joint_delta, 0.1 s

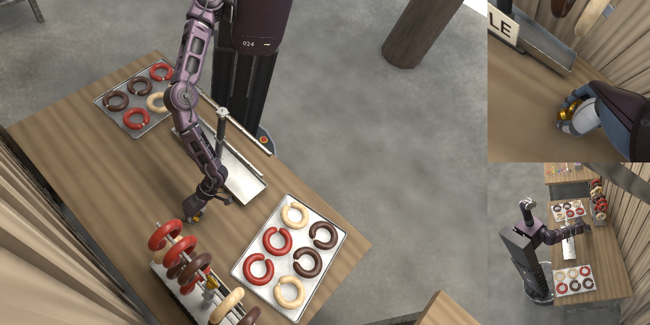R joints 67 20 -113 55 44 -62 123, 594 -198 14, 7 4 -100, 55 -84 0, 19, tips 13 22 104, 20 52 105, 5 54 105, -8 34 48, -18 34 43. Torso joints 707. Base. Camera 1025 -191 1158, -49 13 -86, 5 99 12

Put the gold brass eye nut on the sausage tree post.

R500500500500500500500485t501510498i499495499m500495498r500500500l500501500
